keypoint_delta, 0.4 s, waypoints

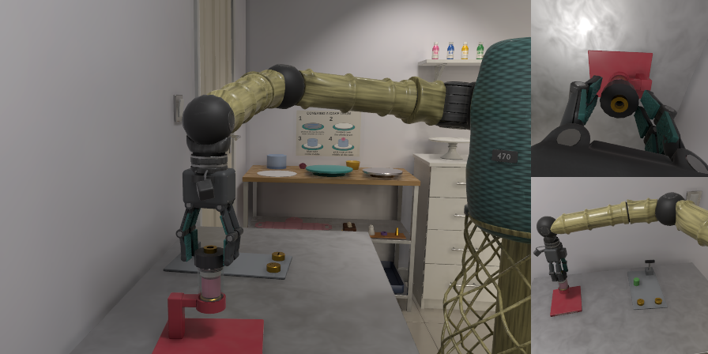R -96 269 817, 0 100 1, -96 0 27, 66. Camera 448, 0 16 99, 100 -1 0

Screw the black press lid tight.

R500500500490499568509500434
